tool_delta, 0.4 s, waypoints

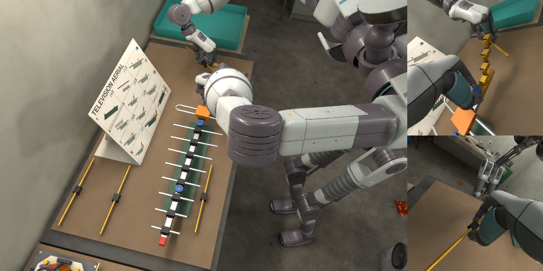R 50 1009 1164, 0 100 0, 91 0 -42, 14, tips 23 34 153, 25 81 154, 9 56 78. L 57 1008 939, 0 100 1, 59 1 -80, 9, tips 26 -35 153, 24 -74 154, 9 -56 79. Base. Camera 1119, 4 80 59, 100 -5 0

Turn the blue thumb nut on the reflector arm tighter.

R500500500500500500486t505540484i506462483m500500500 L500500500500500500491t498462484i508538480m500500500 B500500500
